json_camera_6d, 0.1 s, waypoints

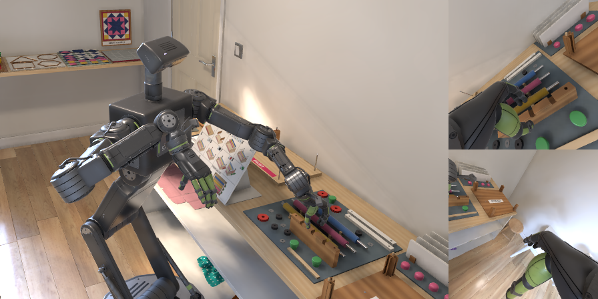R -78 127 1290, -6 90 44, 81 30 -51, 96, tips 15 -12 123, 21 106 124, 4 106 125, -13 107 122, -28 104 102. L 329 270 1631, -6 90 44, -87 17 -46, 40, tips 15 -20 124, 23 -74 125, 6 -74 125, -10 -40 66, -22 -39 59. Base. Camera 1857, 6 -90 -44
{"right": {"position": [-0.078, 0.127, 1.290], "rotation": [0.585, -0.325, 0.743, 0.809, 0.298, -0.506], "gripper": 0.096, "thumb": [0.015, -0.012, 0.123], "index": [0.021, 0.106, 0.124], "middle": [0.004, 0.106, 0.125], "ring": [-0.013, 0.107, 0.122], "little": [-0.028, 0.104, 0.102]}, "left": {"position": [0.329, 0.270, 1.631], "rotation": [0.490, 0.412, -0.768, -0.870, 0.168, -0.464], "gripper": 0.040, "thumb": [0.015, -0.020, 0.124], "index": [0.023, -0.074, 0.125], "middle": [0.006, -0.074, 0.125], "ring": [-0.010, -0.040, 0.066], "little": [-0.022, -0.039, 0.059]}, "base": [0.000, 0.000, 0.000]}

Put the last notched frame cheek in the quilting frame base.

{"right": {"position": [-0.078, 0.128, 1.289], "rotation": [0.585, -0.324, 0.743, 0.809, 0.298, -0.507], "gripper": 0.096, "thumb": [0.015, -0.012, 0.123], "index": [0.021, 0.106, 0.124], "middle": [0.004, 0.106, 0.125], "ring": [-0.013, 0.107, 0.122], "little": [-0.028, 0.104, 0.102]}, "left": {"position": [0.334, 0.286, 1.644], "rotation": [0.484, 0.408, -0.774, -0.873, 0.164, -0.459], "gripper": 0.039, "thumb": [0.015, -0.019, 0.124], "index": [0.023, -0.074, 0.125], "middle": [0.006, -0.074, 0.125], "ring": [-0.010, -0.041, 0.065], "little": [-0.021, -0.039, 0.058]}, "base": [0.000, 0.000, 0.000]}
